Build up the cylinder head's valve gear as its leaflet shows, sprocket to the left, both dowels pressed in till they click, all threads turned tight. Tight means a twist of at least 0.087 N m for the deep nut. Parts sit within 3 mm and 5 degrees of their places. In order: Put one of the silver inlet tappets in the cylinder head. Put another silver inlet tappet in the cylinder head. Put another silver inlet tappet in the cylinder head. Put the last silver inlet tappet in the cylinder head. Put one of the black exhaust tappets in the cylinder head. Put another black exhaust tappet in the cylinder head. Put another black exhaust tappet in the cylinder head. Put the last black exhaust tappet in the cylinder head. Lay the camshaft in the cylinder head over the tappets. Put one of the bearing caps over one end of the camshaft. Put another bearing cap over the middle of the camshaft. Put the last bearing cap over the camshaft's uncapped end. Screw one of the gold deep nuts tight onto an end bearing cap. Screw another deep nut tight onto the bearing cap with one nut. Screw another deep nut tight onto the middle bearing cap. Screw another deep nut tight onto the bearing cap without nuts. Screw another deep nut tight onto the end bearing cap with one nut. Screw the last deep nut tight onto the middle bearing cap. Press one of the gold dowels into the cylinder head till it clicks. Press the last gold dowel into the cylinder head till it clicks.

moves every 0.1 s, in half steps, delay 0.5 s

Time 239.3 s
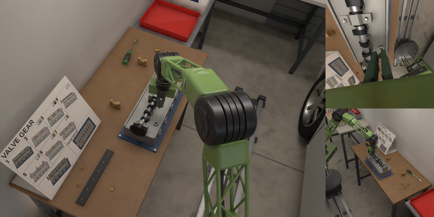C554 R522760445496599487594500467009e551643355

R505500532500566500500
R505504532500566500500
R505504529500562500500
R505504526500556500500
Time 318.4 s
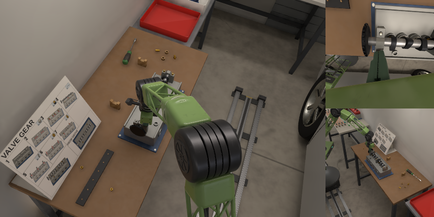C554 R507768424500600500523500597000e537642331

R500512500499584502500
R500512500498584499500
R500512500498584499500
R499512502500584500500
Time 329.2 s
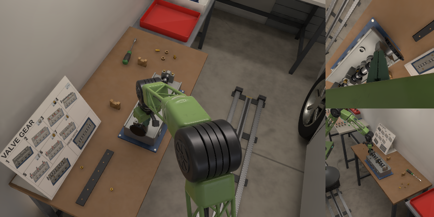C554 R507768424499600500416500446000e537642331

R500496500
R500490500500486500500
R503494502500454500500
R502496501500430500500
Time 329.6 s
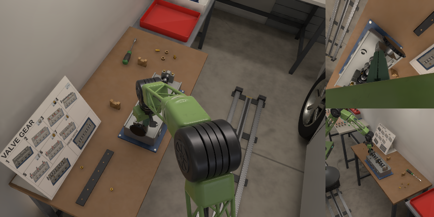C554 R507768424500600500414500450000e537642331

R500500500500420500500
R500500500500420500500
R500500500500420500500
R500500500500420500500
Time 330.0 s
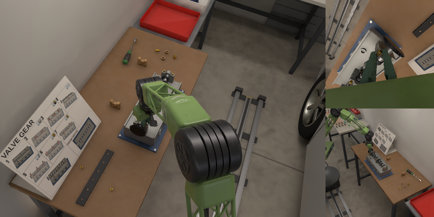C554 R507766424500600500422500437017e537642331

R500500500500420500500
R500500500500420500500
R500500500500422500500
R500500500500422500500
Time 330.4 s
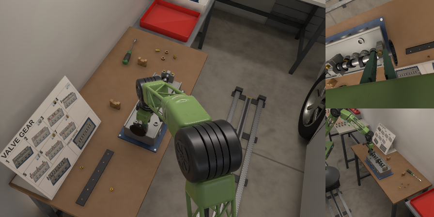C554 R508766424500600500472500404017e537642331

R500502500500420500500
R500502500500420500500
R500500500500420500500
R500500500500420500500
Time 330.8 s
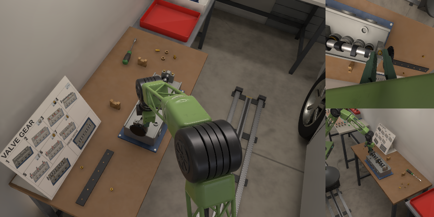C554 R507766424500600500538500407017e537642330

R500500500500420500500
R500500500500420500500
R500500500500420500500
R500500500500422500500
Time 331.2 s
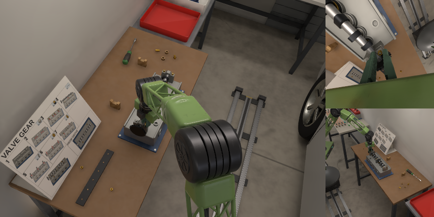C554 R507766424500600500579500439017e537642330

R500500500500422500500
R501500498500420500500
R500500500500420500500
R500500500500420500500
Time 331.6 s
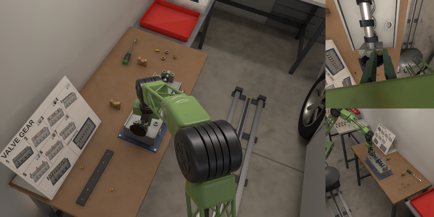C554 R507766424500600500600500495017e537641330

R500500500498420499500
R500500500500420500500
R500502500500420500500
R501500498500420500500
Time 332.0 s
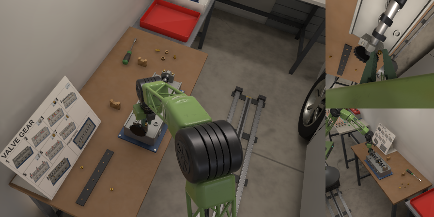C554 R508766424500600500585500553017e537641330

R498500499500422500500
R500500500500422500500
R500500500500422500500
R500500500500444500500
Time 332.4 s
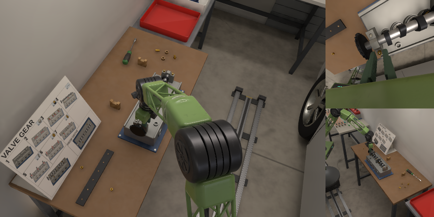C554 R508766424500600500540500592017e537641330

R500500500500476500500
hold
hold
hold
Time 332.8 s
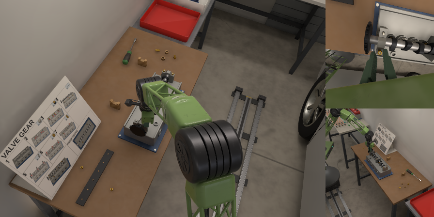C554 R508766424500600500482500598017e537641330

hold
R500500500500494500483
R500502500500466500500
R500502500500436500500
R500502500500424500500
R500500500500422500500
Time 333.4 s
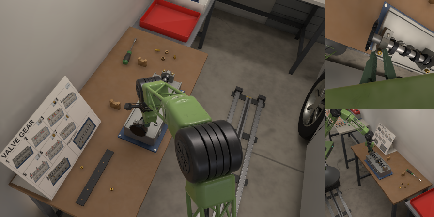C554 R508766424500600500471500596017e537642330

R500502500500422500500
R500506500500446500500
R500512500500482500500
R500512500500524500500
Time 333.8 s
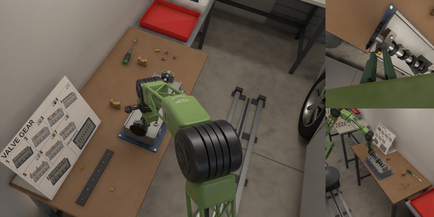C554 R508767424500600500442500582017e537642331

R500508500500560500500
R500508500500578500500
R500508500500584500500
R500508500500584500500
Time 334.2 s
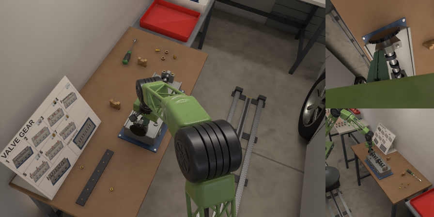C554 R508768424500600500412500548000e537642331

R500510500500584500500
R499510502500584500500
R499510502500584500500
R499510502500584500500
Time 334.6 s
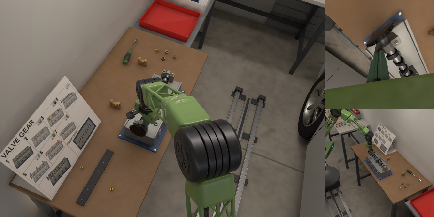C554 R508768424500600500441500580000e537642331

R499512502500584500500
R499512502499582502500
R499512502499582502500
R499512502500584500500
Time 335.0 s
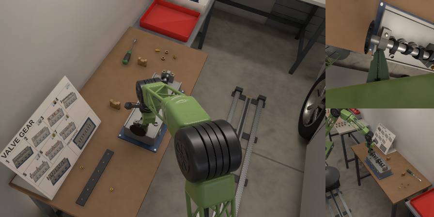C554 R507768423500600500498500600000e537642331

R499512502500584500500
R499512502500584500500
R500512500500584500500
R500512500500584500500
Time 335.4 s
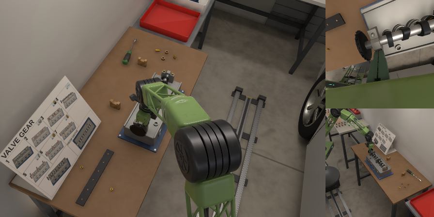C554 R507768423500600500556500583000e537642331

R500512500499584502500
R500512500499584502500
R500512500500584500500
R500512500498584499500
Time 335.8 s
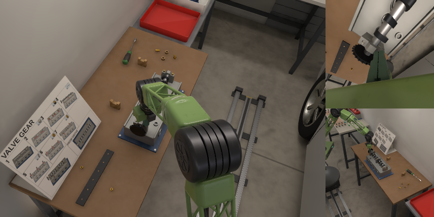C554 R507768423500600500594500535000e537642331

R497512500500584500500
R497512500500584500500
R499512502500584500500
R498512503500582500500
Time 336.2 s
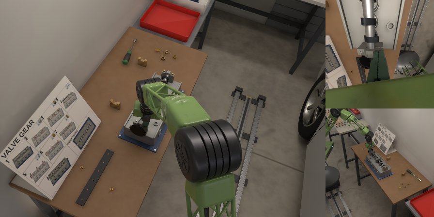C554 R508768424500600500596500474000e537642331

R498512503500582500500
R498512503500584500500
R500512503500572500500
R500512503500540500500
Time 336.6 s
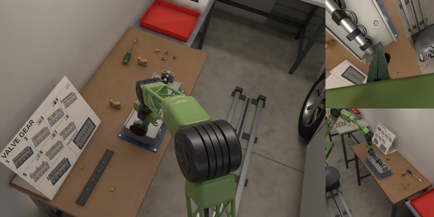C554 R508768423500600500563500423000e537642331

hold
hold
R500502503
R503492502500502500512
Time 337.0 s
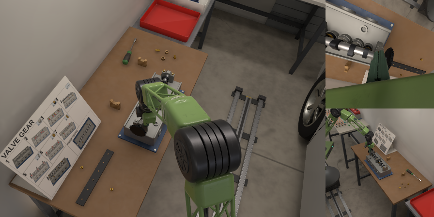C554 R507768423500600500504500400000e537642331

R507490501
R511492499
R507498501
hold
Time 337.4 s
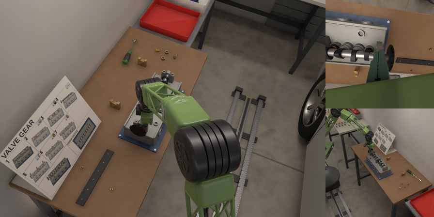C554 R507768423500600500498500400000e537642331

R500500500
hold
hold
hold
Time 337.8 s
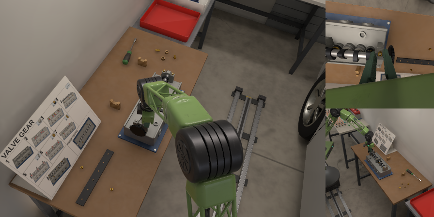C554 R509767424500600500497500400018e538641330

R500504500500506500497
R501508498500512500500
R500510497500514500500
R498508499500512500485
R500504500
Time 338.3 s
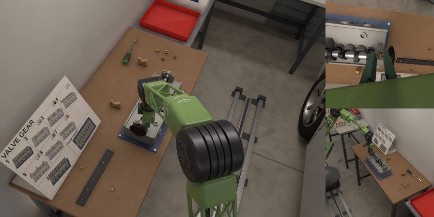C554 R509766424500600500497500400018e538641330

R500500500500502500500
hold
hold
R501500498500516500500
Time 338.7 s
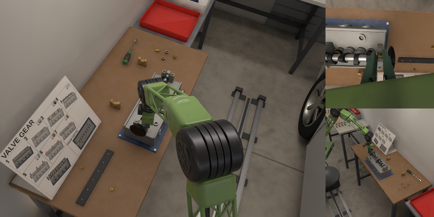C554 R509768423500600500488500401010e538642331

R500500497500534500500
R500500497500540500500
R500500497500540500500
R500500497500540500500
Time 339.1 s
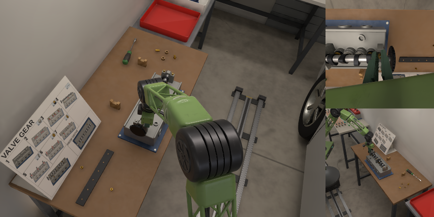C554 R509768423500600500488500401009e538642331

R500500497500540500500
R500500497500540500500
R498500499500540500500
R498500499500542500500
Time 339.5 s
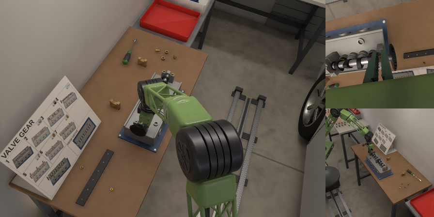C554 R509768423500600500462500408009e538642331

R498500499500542500500
R498500499500540500500
R498500499500538500500
R498500499500524500500
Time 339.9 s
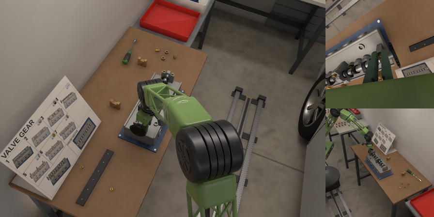C554 R509768422500600500437500422010e538641330

hold
hold
R500500500500500500510
R500498500500500500507
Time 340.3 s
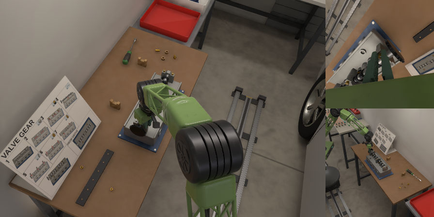C554 R508768422500600500417500444010e538641330

hold
hold
hold
hold
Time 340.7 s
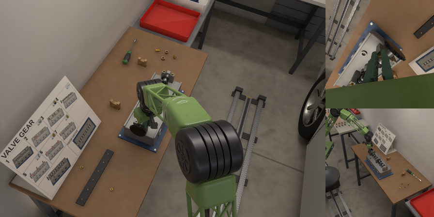C554 R508768422500600500415500447015e538641330

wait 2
R500496500
R500492500
R500482500
R498474499500500500503
R496466492500492500500
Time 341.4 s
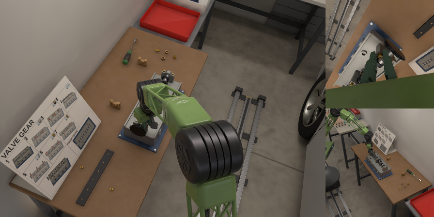C554 R508768422500600500415500447018e538641330

R492464484500482500500
R485474471500468500500
R476488459500454500500
R471500449500442500500
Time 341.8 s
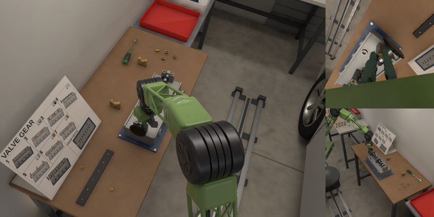C554 R508764422500600500415500447018e538640328

R467504444500436500500
R467514441500434500500
R465526440498432499500
R465538440498432499500
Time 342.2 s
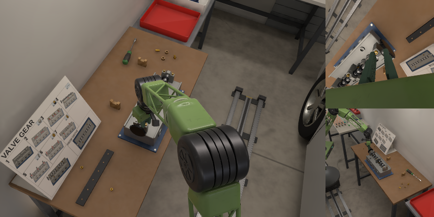C554 R505759416500600500430500429021e537636322

R465542440499432502500
R468546440499434502500
R467546439500434500500
R465546440500432500500
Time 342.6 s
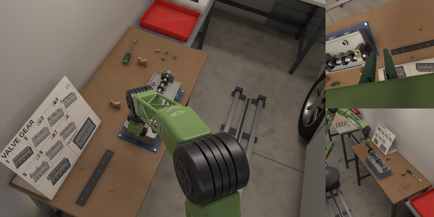C554 R498762404500600500472500404021e534633315

R465544440500432500500
R467546441500432500500
R465546440500432500500
R467544441497434500500
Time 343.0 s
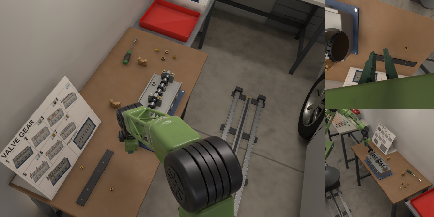C554 R491772390500600500523500403021e529632312

R469542443497436500500
R471540447500440500500
R473536454500448500500
R480526464500460500500
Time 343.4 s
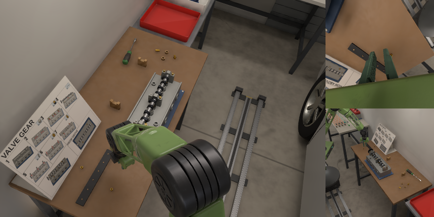C554 R483782377500600501568500427021e523633310

R487518477500474500500
R494510485499484502500
R496506495
R498502499500498500500
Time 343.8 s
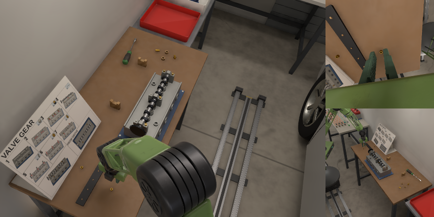C554 R477791366500600500593500464021e516635309

hold
hold
hold
hold
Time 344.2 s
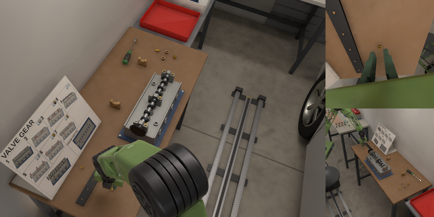C554 R475794362500600500597500477021e514635309

R500510500
R500524500
R500534500
R502534501
R502532501
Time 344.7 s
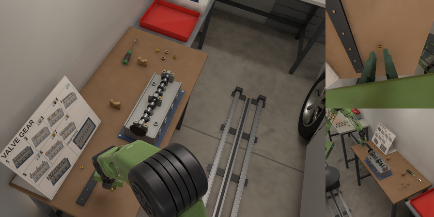C554 R475794362500600500597500478021e514635309

R500528500500500500480
hold
hold
hold
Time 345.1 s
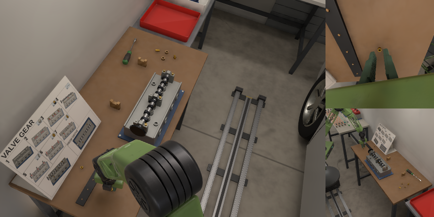C554 R475800362500600500597500478021e511639312

R499500502
hold
hold
hold
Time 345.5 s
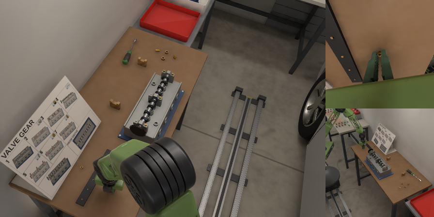C554 R475803362500600500597500478010e509640315

hold
R500498500
R500492500
R502480501500498500500
R502470504500496500500
R505462514500482500500
R509460525500468500500
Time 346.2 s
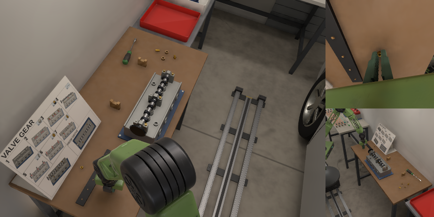C554 R475803362500600500597500478009e509640315

R513460538500454500500
R516462545500444500500
R518462549500438500500
R518460552500436500500
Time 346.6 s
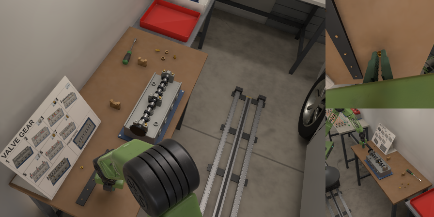C554 R475798363500600500598500481009e512638312

R517458554500436500500
R518458552500436500500
R518458552501434498500
R519460553501434498500
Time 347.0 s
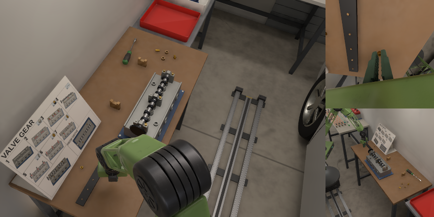C554 R478790372500600500598500518009e518636312

R518460552500436500500
R518460552500436500500
R518460552500434500500
R518460552500434500500
